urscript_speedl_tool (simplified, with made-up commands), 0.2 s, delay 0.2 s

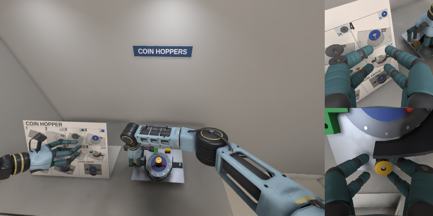R -131 598 300, 0 100 0, -6 0 -100, 31, tips 19 -23 130, 19 24 131, -19 23 131, -19 -24 131. L -370 434 265, 46 57 68, 83 0 -56, 18, tips 18 17 130, 19 -17 131, -19 -17 131, -19 17 131. Base. Camera 664, 0 63 78, 100 0 0

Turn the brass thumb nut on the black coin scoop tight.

right: speedl(in_tool([0.014, 0.109, 0.001, 0.00, 0.00, 0.00]), a=5)
right: rq_move(187)
right: set_thumb([0.000, 0.000, 0.000])
right: set_index([0.000, -0.012, 0.001])
right: set_middle([0.000, 0.000, 0.000])
right: set_ring([0.000, 0.000, 0.000])
left: speedl(in_tool([-0.005, -0.010, 0.001, -0.01, 0.01, -0.01]), a=5)
left: rq_move(213)
left: set_thumb([0.000, 0.000, 0.000])
left: set_index([0.000, 0.000, 0.000])
left: set_middle([0.000, 0.000, 0.000])
left: set_ring([0.000, 0.000, 0.000])
set_base([0.000, 0.000, 0.00])
